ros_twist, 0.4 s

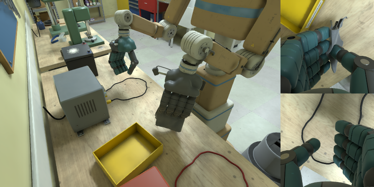R 517 -206 1041, 17 20 -96, 51 -86 -9, 30, tips 0 -29 180, 43 26 183, 14 26 183, -14 26 183, -43 26 183. L 501 196 1043, 24 -3 -97, -68 -72 -15, 0, tips 0 19 180, 43 -4 184, 14 -4 184, -14 -4 184, -43 -4 184. Camera 823 552 1514, -36 -69 -63, -87 50 -6

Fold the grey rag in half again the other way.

right_twist: {linear: {x: 0.000, y: 0.000, z: 0.000}, angular: {x: 0.00, y: 0.00, z: 0.00}}
right_gripper: {position: 0.030}
right_thumb: {thumb_x: 0.000, thumb_y: 0.000, thumb_z: 0.000}
right_index: {index_x: 0.000, index_y: 0.000, index_z: 0.000}
right_middle: {middle_x: 0.000, middle_y: 0.000, middle_z: 0.000}
right_ring: {ring_x: 0.000, ring_y: 0.000, ring_z: 0.000}
right_little: {little_x: 0.000, little_y: 0.000, little_z: 0.000}
left_twist: {linear: {x: 0.003, y: 0.043, z: 0.010}, angular: {x: 0.35, y: -0.18, z: -1.25}}
left_gripper: {position: 0.000}
left_thumb: {thumb_x: 0.000, thumb_y: 0.000, thumb_z: 0.000}
left_index: {index_x: 0.000, index_y: 0.000, index_z: 0.000}
left_middle: {middle_x: 0.000, middle_y: 0.000, middle_z: 0.000}
left_ring: {ring_x: 0.000, ring_y: 0.000, ring_z: 0.000}
left_little: {little_x: 0.000, little_y: 0.000, little_z: 0.000}
